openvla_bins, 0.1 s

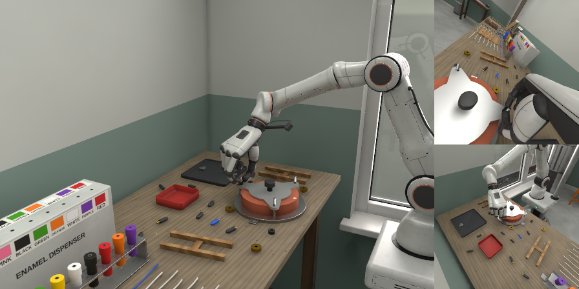R 81 131 1412, -3 96 28, -78 16 -61, 2, tips 25 50 155, 26 84 158, 9 62 105, -14 57 94, -30 55 84. Base. Camera 648, -1 -94 -33

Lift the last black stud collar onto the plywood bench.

128 128 128 128 128 128 0 128 132 127 128 124 126 128 128 126 128 128 127 128 128 127 128 128 128
